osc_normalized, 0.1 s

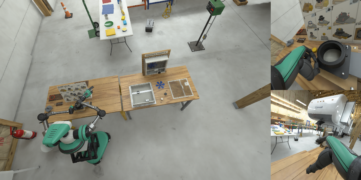R 595 -324 342, 66 -18 -73, 38 -76 53, 96, tips 15 -12 123, 23 106 124, 7 106 125, -10 40 66, -21 39 60. L 482 6 75, 12 -11 -99, -71 -70 -1, 0, tips 18 -35 106, 19 -55 108, 6 -45 62, -10 -43 56, -22 -42 51. Base. Camera -237 -887 1757, 45 -2 -89, -17 -98 -7

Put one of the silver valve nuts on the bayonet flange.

[0.000, 0.000, 0.000, 0.000, 0.000, 0.000, -1.00, 0.000, 0.000, 0.000, 0.000, 0.000, 0.000, 0.000, 0.000, 0.000, 0.000, 0.000, 0.000, 0.000, 0.000, 0.000, 0.000, -0.001, -0.012, 0.000, 0.000, 0.000, 1.00, 0.000, 0.000, 0.000, 0.000, 0.000, 0.000, 0.000, 0.000, 0.000, 0.000, 0.000, 0.000, 0.000, 0.000, 0.000, 0.000, 0.000, 0.000]
